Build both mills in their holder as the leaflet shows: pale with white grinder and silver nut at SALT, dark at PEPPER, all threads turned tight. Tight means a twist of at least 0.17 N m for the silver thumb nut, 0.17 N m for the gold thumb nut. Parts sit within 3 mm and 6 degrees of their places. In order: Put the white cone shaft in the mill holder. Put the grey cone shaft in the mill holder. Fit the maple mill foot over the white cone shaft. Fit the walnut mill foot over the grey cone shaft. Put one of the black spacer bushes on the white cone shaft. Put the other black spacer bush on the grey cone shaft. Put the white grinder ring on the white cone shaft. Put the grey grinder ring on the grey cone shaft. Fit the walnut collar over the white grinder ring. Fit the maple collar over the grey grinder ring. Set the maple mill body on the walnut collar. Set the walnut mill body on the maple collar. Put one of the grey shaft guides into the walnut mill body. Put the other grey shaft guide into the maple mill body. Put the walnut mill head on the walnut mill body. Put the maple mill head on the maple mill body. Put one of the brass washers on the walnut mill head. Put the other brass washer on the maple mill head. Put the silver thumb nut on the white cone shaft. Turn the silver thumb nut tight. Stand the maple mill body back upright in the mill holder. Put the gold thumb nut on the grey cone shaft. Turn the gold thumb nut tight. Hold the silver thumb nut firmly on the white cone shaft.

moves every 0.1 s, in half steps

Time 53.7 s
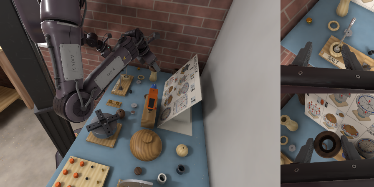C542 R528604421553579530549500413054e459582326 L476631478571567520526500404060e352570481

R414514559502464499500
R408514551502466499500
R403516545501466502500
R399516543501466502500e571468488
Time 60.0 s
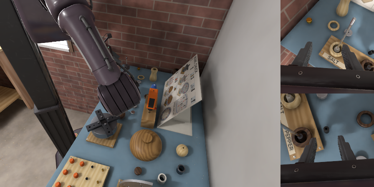C542 R494650427529579554588500452042e493563320 L476631478571567520526500403060e352570481

R498500501
R503512510500500500496
R509526521
R516538533
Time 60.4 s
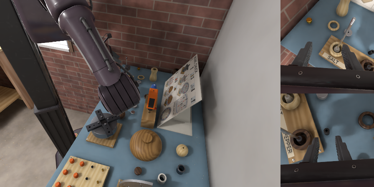C542 R495653430529579554588500452032e493566323 L476631478572567520526500404060e352570481

R517544542
R514538535
R510528523499500498494
R504518512
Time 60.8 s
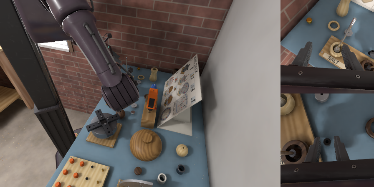C542 R499662437530579554588500452026e493572331 L476631478571567520526500404060e352570481

R502508506500500500494
R500504503
R497500500500500500494
hold
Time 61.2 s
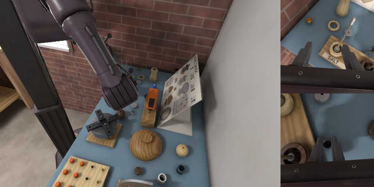C542 R499663438530579554588500452015e492572333 L476631478572567520526500404060e352570481

R499500498500500500494
R499498498
R499482498
R500460500e514484489
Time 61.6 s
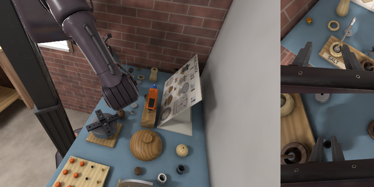C542 R499662438530579554588500452015e493572332 L476631478572567520526500404060e352570481

R504436502e518476484
R506418505500502500500e517474479
R513406510500506500500e517474482
R522402518500508500500
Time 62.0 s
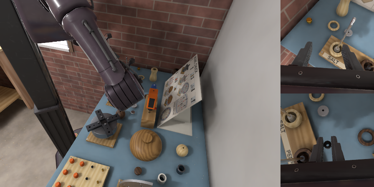C542 R501644440531579553587500450015e496566328 L476631478572567520526500404060e352570481

R539410531500512500500
R553422542500516500500
R566436553500520500500
R574448556500524500500
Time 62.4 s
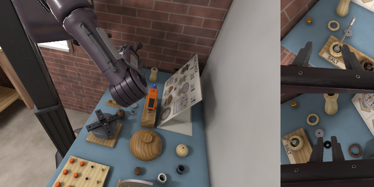C542 R513627448537579549580500440015e499568333 L476631478572567520526500404060e352570481

R574452556500524500500
R574452556500524500500e502528582
R574452556500524500500
R574450556499524498500
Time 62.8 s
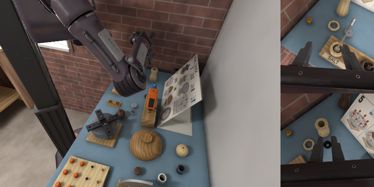C542 R530617462545579542568500426015e499574351 L476631478571567520526500404060e351569481

R573452555499524498500
R570454555502522499500
R556462543502518499500
R538472526502512499500
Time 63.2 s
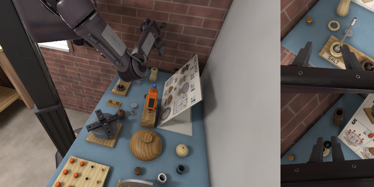C542 R545607473551579533554500416015e500574369 L476631479571567520526500404060e351569481

R519484511502506499500
R506492501500502500500
hold
hold
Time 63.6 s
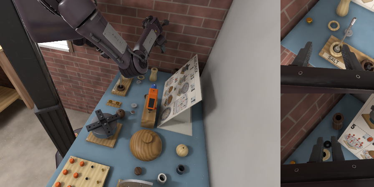C542 R548605475552579532552500415015e500573373 L476631478572567520526500404060e351569481

hold
B495502500
B484507500
B471512499
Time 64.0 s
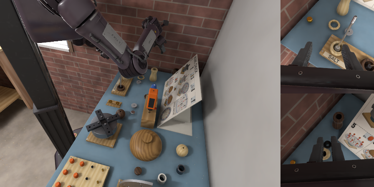C542 R546606475552579532552500415015e497573372 L474631478571567520526500404060e348569480

B460517499
R483492498500500497500 B452521499
B447523499
B445524499
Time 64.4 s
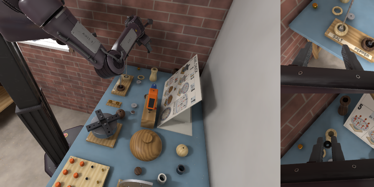C542 R522605473553579532552500414015e475573370 L450630476572567519526500403060e326569479

B446524500
B450522499
B456519499
B464515499
